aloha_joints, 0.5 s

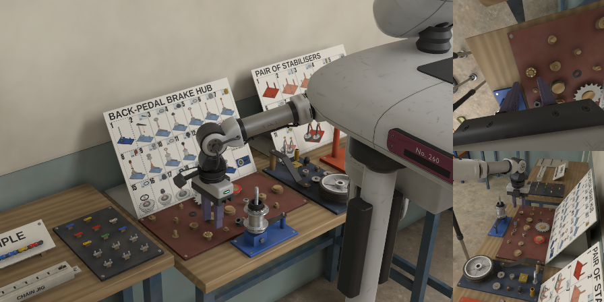R joints 44 98 -102 115 -88 76 -25, 672 96 61, 0 0 -100, 100 9 0, 36. Torso joints 658. Camera -442 791 948, 74 -49 -47, -55 -84 1
[0.761, 1.705, -1.781, 2.012, -1.536, 1.325, -0.430, 0.33, 0.658]

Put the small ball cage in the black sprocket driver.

[0.723, 1.675, -1.817, 1.978, -1.575, 1.301, -0.420, 0.33, 0.658]
